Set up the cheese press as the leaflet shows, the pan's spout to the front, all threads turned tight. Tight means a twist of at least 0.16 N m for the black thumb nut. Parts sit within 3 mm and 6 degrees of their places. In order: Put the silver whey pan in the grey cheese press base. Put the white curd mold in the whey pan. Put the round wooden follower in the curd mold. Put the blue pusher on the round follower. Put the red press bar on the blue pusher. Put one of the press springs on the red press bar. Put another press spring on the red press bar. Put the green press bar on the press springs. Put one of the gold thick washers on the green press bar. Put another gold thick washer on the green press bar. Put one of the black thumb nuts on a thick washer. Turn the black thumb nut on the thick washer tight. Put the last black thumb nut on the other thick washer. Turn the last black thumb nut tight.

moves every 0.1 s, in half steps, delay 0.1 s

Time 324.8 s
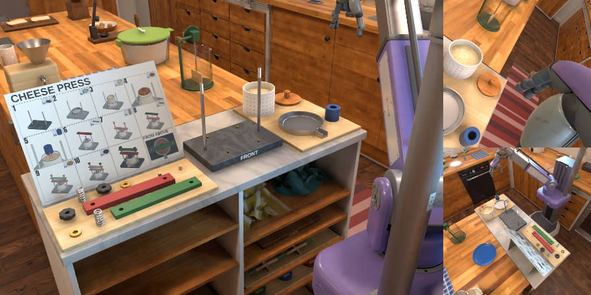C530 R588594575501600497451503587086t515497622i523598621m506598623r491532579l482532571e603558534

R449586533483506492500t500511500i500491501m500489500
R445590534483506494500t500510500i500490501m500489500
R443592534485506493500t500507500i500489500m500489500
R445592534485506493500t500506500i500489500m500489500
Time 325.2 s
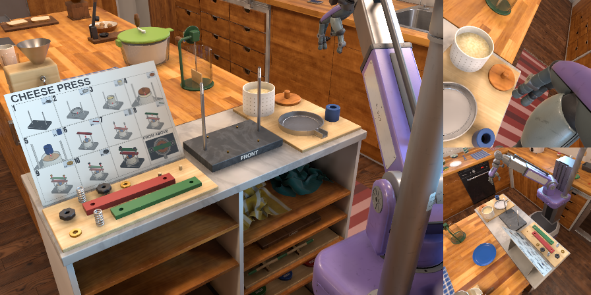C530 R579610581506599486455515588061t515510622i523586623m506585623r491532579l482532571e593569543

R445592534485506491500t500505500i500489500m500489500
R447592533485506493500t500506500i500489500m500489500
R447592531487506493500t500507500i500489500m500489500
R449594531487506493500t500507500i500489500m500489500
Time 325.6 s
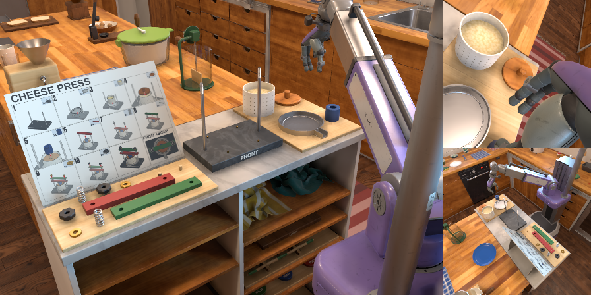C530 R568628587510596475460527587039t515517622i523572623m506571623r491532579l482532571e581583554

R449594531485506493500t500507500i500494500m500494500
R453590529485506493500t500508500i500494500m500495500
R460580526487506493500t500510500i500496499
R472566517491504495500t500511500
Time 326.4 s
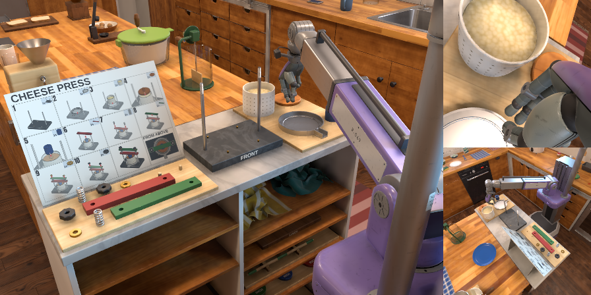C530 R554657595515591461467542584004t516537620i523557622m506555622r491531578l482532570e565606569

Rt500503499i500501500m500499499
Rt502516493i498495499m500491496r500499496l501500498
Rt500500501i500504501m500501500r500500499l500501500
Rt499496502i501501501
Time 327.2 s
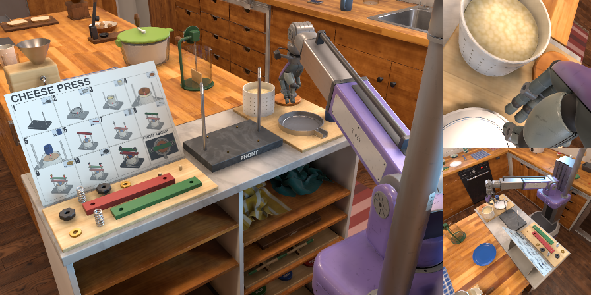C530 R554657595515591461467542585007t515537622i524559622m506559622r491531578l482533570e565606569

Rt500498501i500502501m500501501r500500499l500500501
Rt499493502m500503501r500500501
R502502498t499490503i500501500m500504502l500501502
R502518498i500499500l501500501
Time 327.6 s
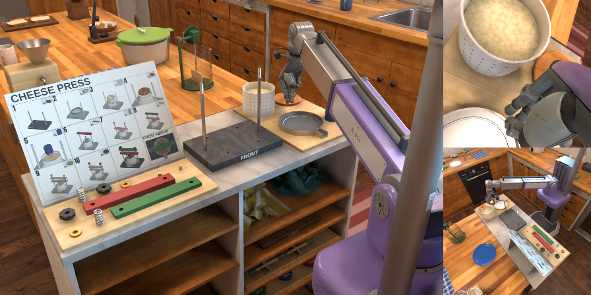C530 R554657595515591461467542585002t515541621i523559622m506557622r491531577l482532569e565606569

R502538498
R502550498
R500550500
R500538500
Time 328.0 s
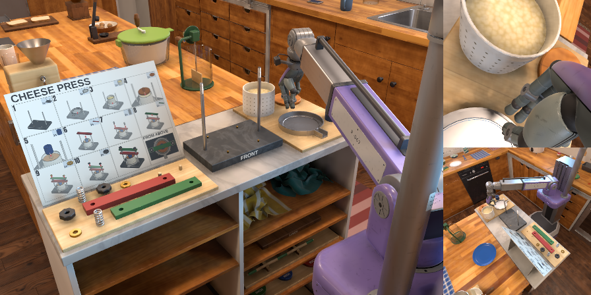C530 R554664595515591461467542584007t515536622i523559622m506558623r491531578l482532570e565611568

R502526498
R502512498
hold
hold
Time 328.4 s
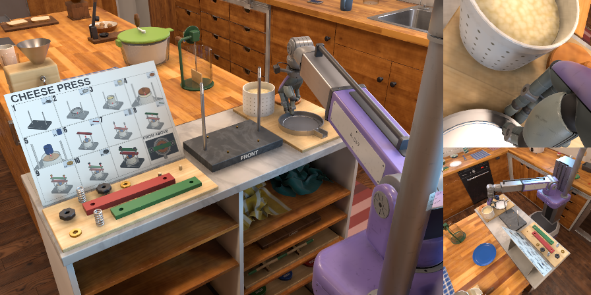C530 R554669595515591461467542585006t515536622i523557622m506557622r491531578l482532570e565616568

Rt500502500i501499500m500499501
Rt500505500i501497499m500496500
Rt500505500i500496499
Rt500502499i499500500m500501500
Rt501512495i499496499m500497498r500500497l500500499
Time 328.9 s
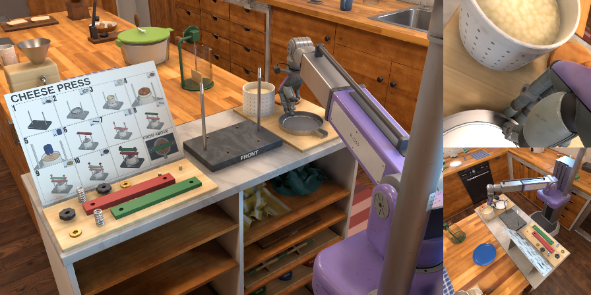C530 R554669595515591461467542585002t515538623i524554621m506554622r491531578l482532570e565616568

Rt503522489i498491497m499492495r500499496l501499497
Rt504527486i498488496m499488494r500499496l502499496
Rr500499496l502500496
Ri497488495m499488494r500499496l502500496
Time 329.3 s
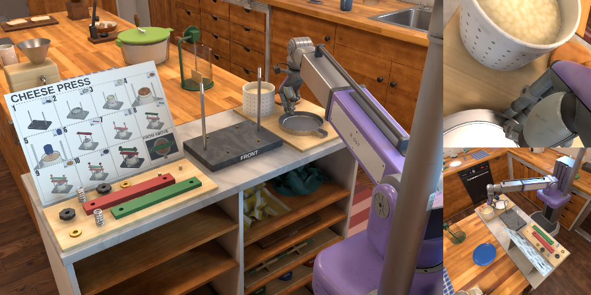C530 R554669595515591461467542585000t515539621i524553621m506553621r492530575l483531567e565616568

Rt504527486r500499496l501499496
Rr500499496l501499496
Ri497489496m503490495r500499496l501499496
R502494500498500500500t504527486r500499496
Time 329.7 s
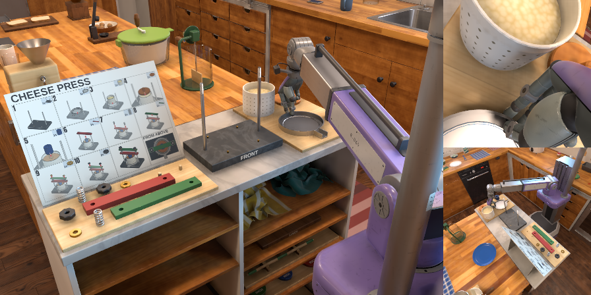C530 R554669595515591461467542585000t515539622i523553620m502551621r492529571l484530561e565616568

R502484500494500499500r500499496l500500498
R500472500492500497500
R500466500489500495500m497491496r500500496l500501499
R500464498487500495500
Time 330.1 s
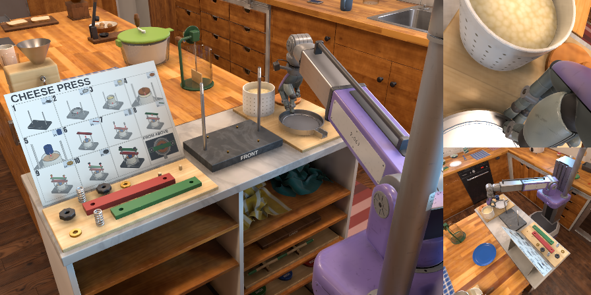C530 R554666595516589458468545583000t515538622i523552620m508551621r492528567l483530558e565614570

R504468496487500495500
R508470481i499492497m500491495r500500497l500501499
R516474458496502498500
R519472428
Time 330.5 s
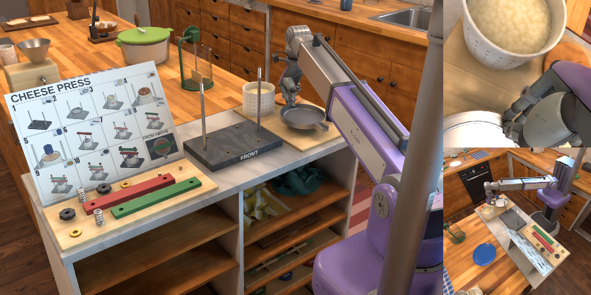C530 R555661593518586452469551580000t515538622i523551620m506552621r492528565l483531557e564609573

R519470404
R509466389
R499462384
R483462383498502500500
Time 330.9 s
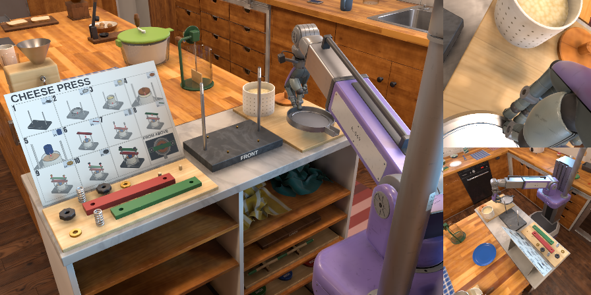C530 R558655574518586452469551580000t515538622i524551620m507552621r492528564l483531556e566605557

R469460388
R454460396
R442460401
R431460410
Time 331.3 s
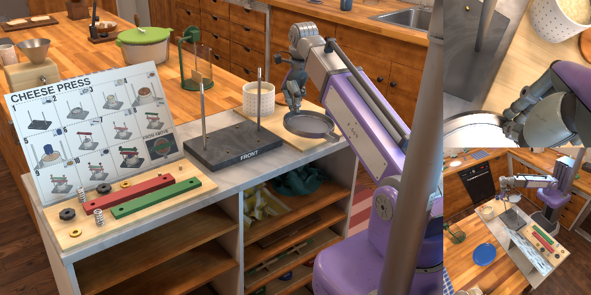C530 R551648554518586453470551581000t515538622i524551620m507552621r492528564l483531556e563600536

R421458415
R412460426498502500500
R403460435t504529484i498494497r500501499
R399466456
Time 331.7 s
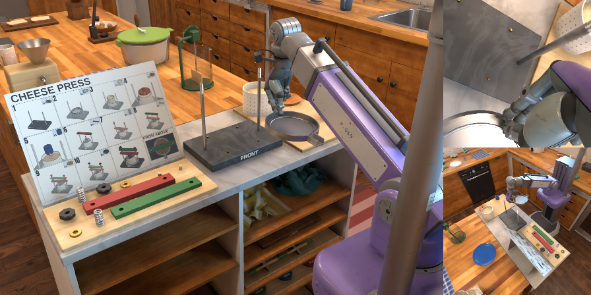C530 R535641538517586453471551581000t515538622i524551620m507552621r492528564l483531556e551594522

R395470476
R401484512
R408498547
R423514580
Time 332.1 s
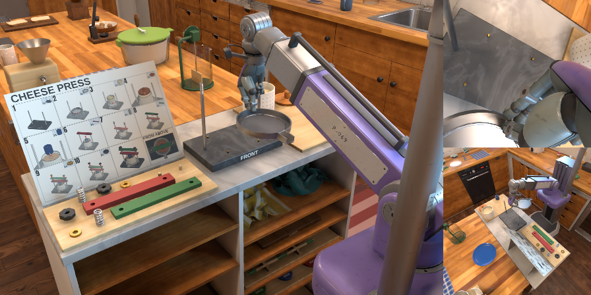C530 R516637535518586452471551581000t515538622i524551620m507552621r492529564l483531556e534589518

R435526595
R448538602
R454546603
R463556592
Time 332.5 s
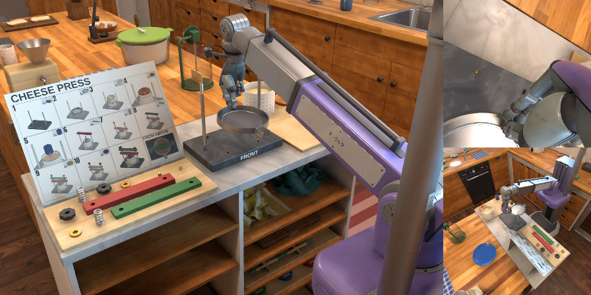C530 R503642553518586451471552581000t515538622i524551620m507552621r492529564l483531556e521592535

R473566571
R484566546
R494558521
R501538506
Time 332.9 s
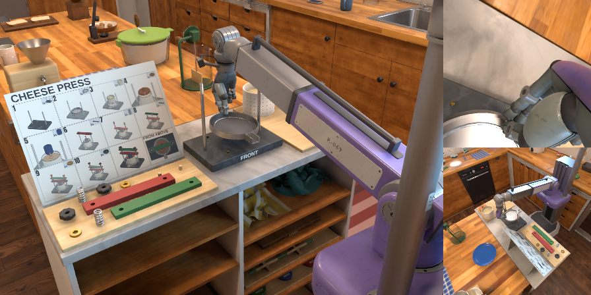C530 R498655565517586451471552581000t515538622i524551620m507552621r492529564l483531556e515602548

hold
hold
hold
R502498500498500498500
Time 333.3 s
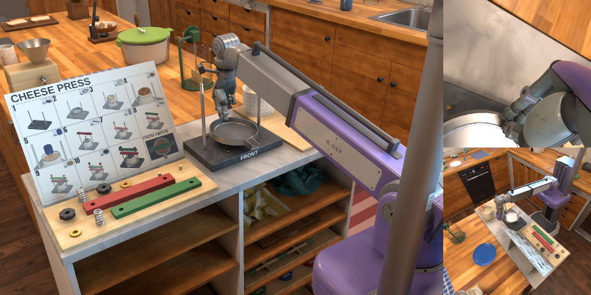C530 R498658566517586452471551581000t515538622i524551620m507552621r492529564l483531556e515606548

R500498500498500496500
R498498498499502492500
R496500498499502490500t504530483i498495498
R496500500499502490500
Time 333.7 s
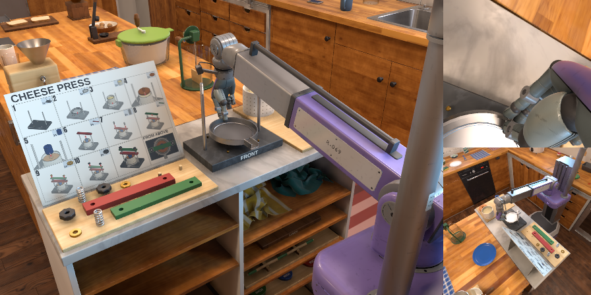C530 R497659566519585451473552581000t515538622i524551620m507552621r492529564l483531556e514607549

R498504502
R500506500499500494500
R502508500
R502508498
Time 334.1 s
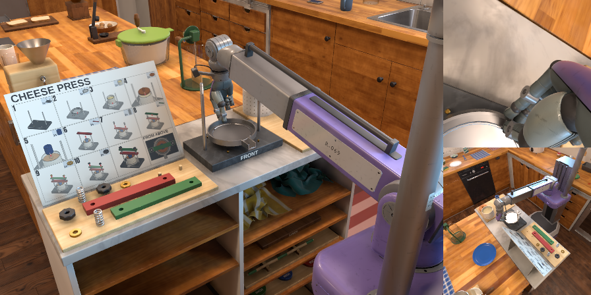C530 R497660566523584451476554581000t515539622i523552620m507552621r492529564l483531556e511608549

R502508500
R502508500
R502508500
R502508498
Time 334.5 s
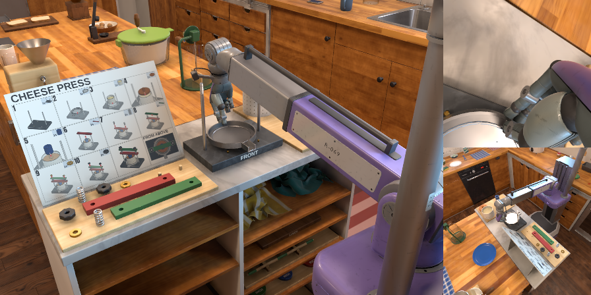C530 R497662566524584451476554581000t515539622i523552620m507552621r492529564l483531556e510610549

R502508498
R502508498
hold
R502500500
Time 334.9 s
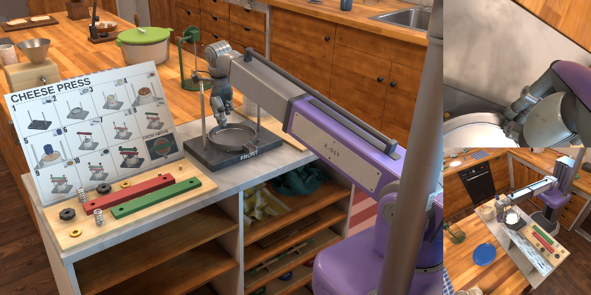C530 R497665566524584451476554581000t515539622i523552620m507552622r492529564l483531556e510611549

hold
hold
Rt504529484
R504498500t502515494i499497499m499495498
Rt500499500i500501500m500501500r500500501
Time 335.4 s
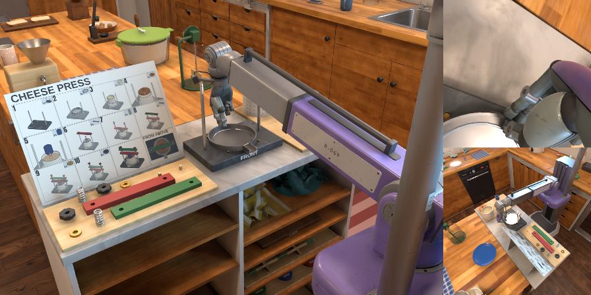C530 R497665566524584451476554581000t515539622i523552620m507552622r492529564l483531556e510612549

Rr500500501
Rr500500499
R502498498t500501499i500501500m500501500r500500499
Rt500500499i500502501m500502500r499500500
Rt500499499i500504501m500504500r500500501
Rt500499499
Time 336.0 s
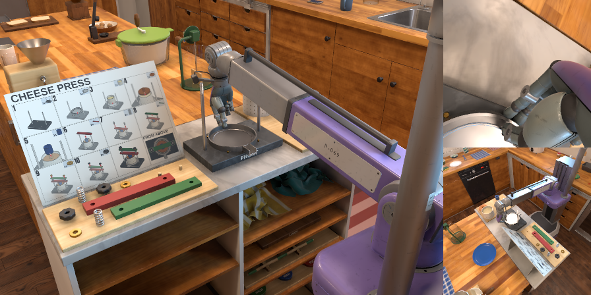C530 R497665566524584451476554581004t515536622i523554621m507554622r492529564l483531556e510612549

R502484500i500503501m500501500
R502462500t500499500i500504501
R506434503502506500500t500496500i500507501m500504500r500500503l499500504
R513414511504514502500t500495501i500508501m500507501r499500503l499500506
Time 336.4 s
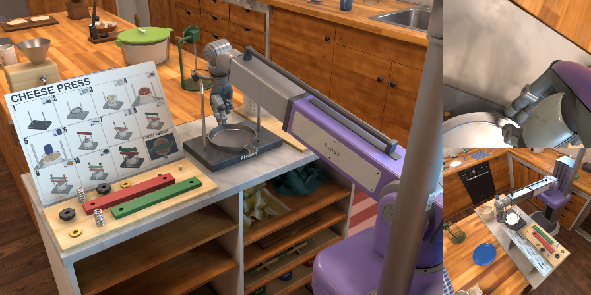C530 R497662566524584451476554581007t515535621i523557622m507557622r492529565l483531556e510609549

R524410524504526502500i501506501m500507501r499502509l500500509
R536420537504534502500r499501505l500500506
R545432546506538499500l501500506
R547444552506538499500r500501503l500500505
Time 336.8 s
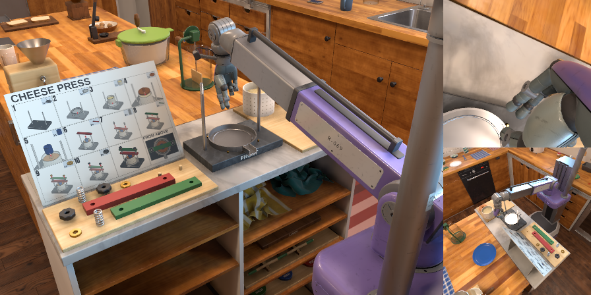C530 R500646570516585450488552585019t515530622i524565623m507564623r492530573l482531565e513596552

R551452553506538499500r500501503
R554460557506540501500r500501503
R556466559508540501500l500501502
R554470561508538499500
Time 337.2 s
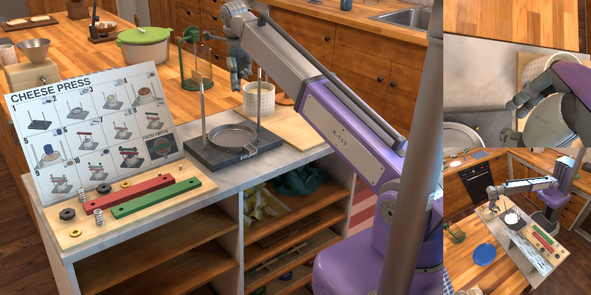C530 R509637580502587451511548587020t515530622i524565623m507565623r492531577l482531569e521587560

R556476561508538499500
R556480561506540499500l500501501
R558484561506540501500
R558488563508540501500
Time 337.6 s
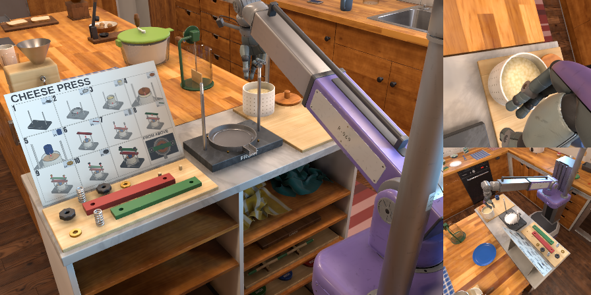C530 R519632593490589456533544583020t515530622i524565623m507565623r491531578l482532570e529583569

R556494561508538499500
R554502559508538499500
R554510557506538499500
R552520555508540501500
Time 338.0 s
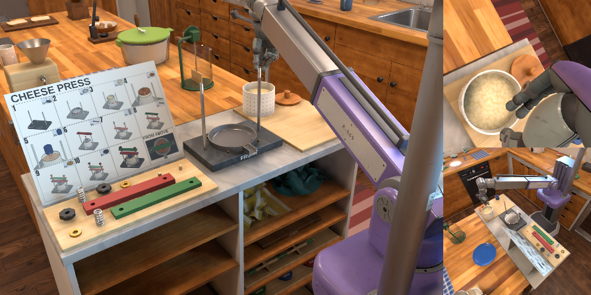C530 R529631605479591465554541573020t515530622i524565623m507565623r491531578l481532570e537582578

R547532548508538499500
R538546538506534499500
R527552526504524500500
R515550513502514500500
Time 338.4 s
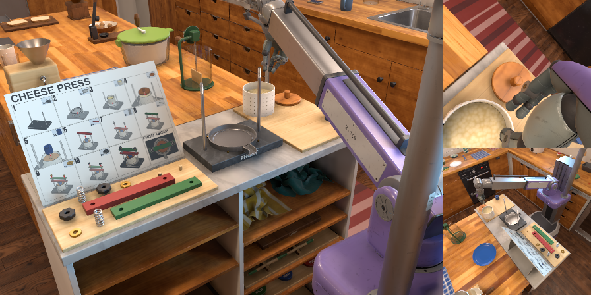C530 R538637615471592475571538559020t515530622i524565623m507565623r491531578l481532570e543588586

R506532501502506500500
R502516498
hold
hold
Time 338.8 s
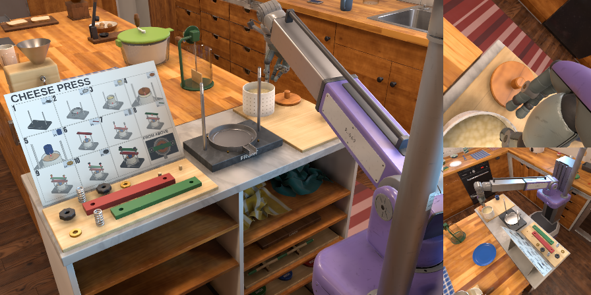C530 R539645617470593478575538555020t515530622i524565623m507565623r491531578l481532570e544594587

R500500500
R502512498
R502528498
R502538498
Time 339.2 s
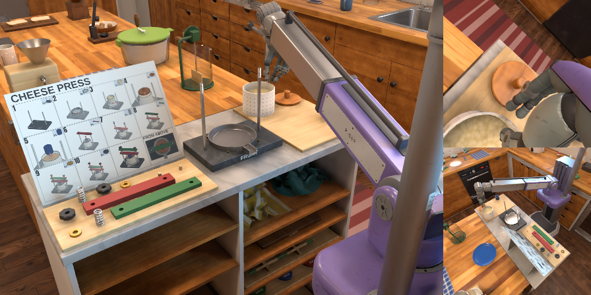C530 R539647617470593478575538555020t515530622i524565623m507565623r491531578l481532570e544595587

R502538498
R502530498
R502520498
R502510498
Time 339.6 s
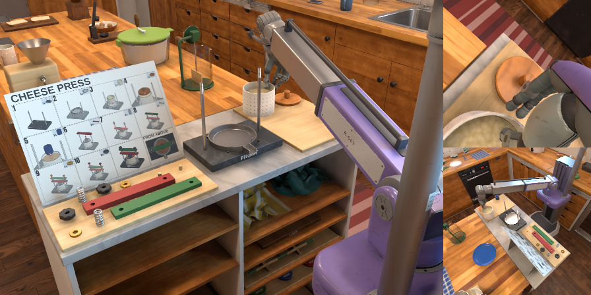C530 R539654617470593478575538555020t515530622i524565623m507565623r491531578l481532570e544602587

hold
hold
Rt500505499i500496499m499497500
Rt500506500i500494499m499495500
hold
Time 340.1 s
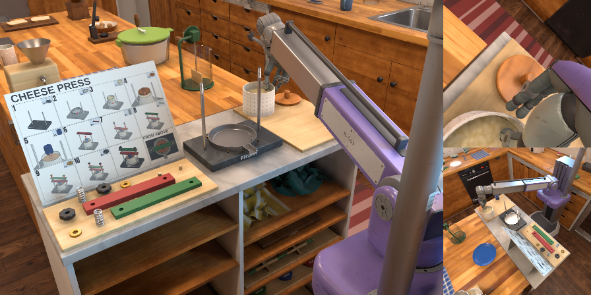C530 R539655617470593478575538555019t515530622i524564623m507564623r491531578l481532570e544603587

Rt500504500i500498500m500495500
Rt500504500i500499500m500496500
Rt500505500i500498500m500496500
Rt500505500i500496499m500495500
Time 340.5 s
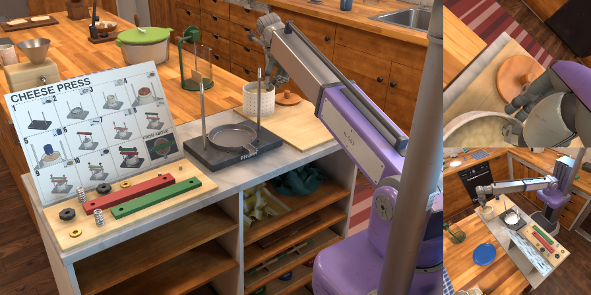C530 R539655617470593478575538555007t515537622i524560622m506558623r491531578l481532570e544603587

Rt500505500i500495499m500495500
Rt500500499i500496499m501500500
Rt500500499i500496499
Rt501508497i499498500m500495498
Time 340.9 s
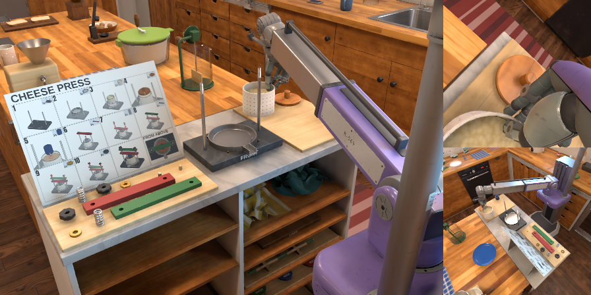C530 R539655617470593478575538555001t515539623i524555621m506555624r491531578l481532570e544603587

Rt502520492i498494498m499489495r500499496l501499497
Rt504529486i497489496m498485493l502499496
Rt505529484i497487495m498484492r500499496
Rt504529484m497484491r500499496l502500496
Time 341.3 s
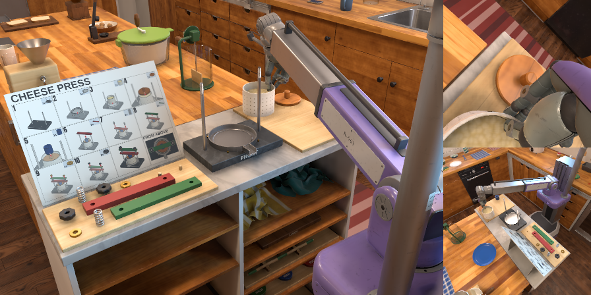C530 R539655617470593478575537555000t515541622i523553621m508554623r492531575l482531567e544603587

Rt504529484r500499496l502500496
Ri497489496m498485492r500499496
Rr500499496l501499496
hold
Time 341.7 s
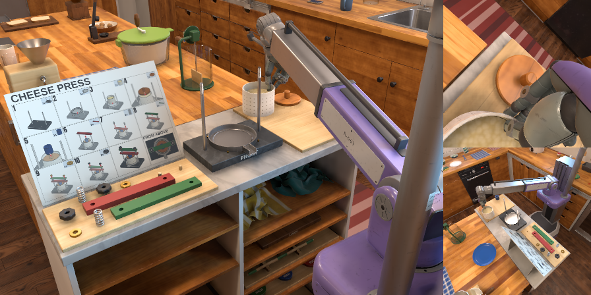C530 R539655617470593478575537555000t515541622i523552620m507553623r492529571l484531562e544603586

Rr500499496l500500497
R502490500498500504500r500499496l500500498
R502484500497500506500
R504476500493500509500r500500496l500501498
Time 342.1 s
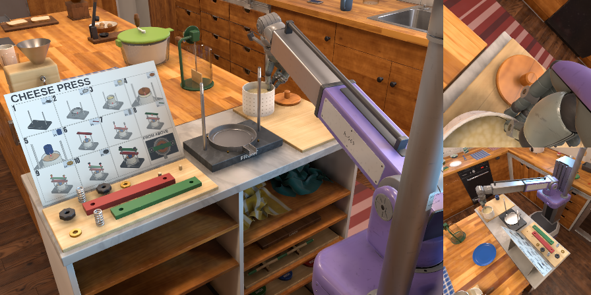C530 R539654617469592477574539555000t514541622i523552620m506553623r492528567l483530559e544603587

R504472500493500509500
R504470500493500511500
R502464500493498511500
R500448496495494509500
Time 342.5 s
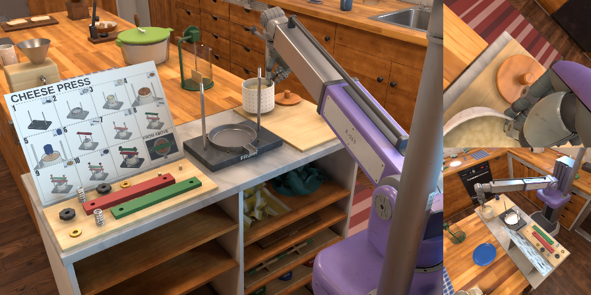C530 R539650617464590474572545553000t515541622i523553621m506553623r492528565l483531556e547599589

R491432491496486504500
R476426476498474502500
R460428460498466502500
R448438445498460502500
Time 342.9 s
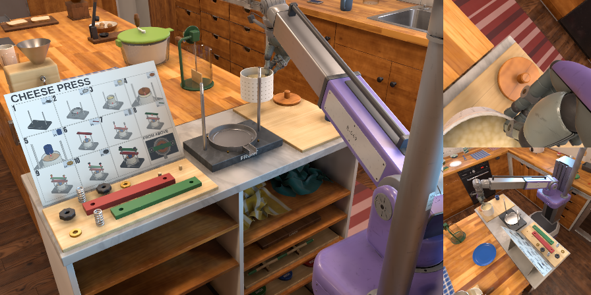C530 R536639614466589468564547561000t515541622i523553621m506553623r492528565l483531556e546590588

R441448433498460502500
R437460428498458502500
R434466424498458502500
R434474422498458502500
